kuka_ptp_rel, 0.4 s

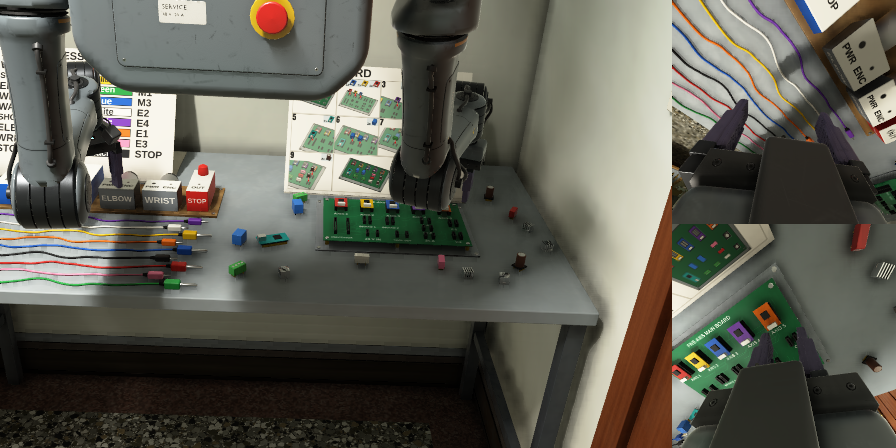R joints 9 3 22 88 -9 -93 9, 475 -408 80, 8 -3 -100, -38 -93 0, 35. L joints -7 0 10 110 7 -103 23, 380 320 102, 0 0 -100, 64 -77 0, 94. Torso joints 519. Base. Camera -847 -104 696, 88 -4 -47, -1 -100 5

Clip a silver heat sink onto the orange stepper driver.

R: PTP_REL {A1 -0.91, A2 3.30, A3 8.36, A4 -1.00, A5 10.21, A6 -0.12, A7 10.20}
R: GRIP(30.8)
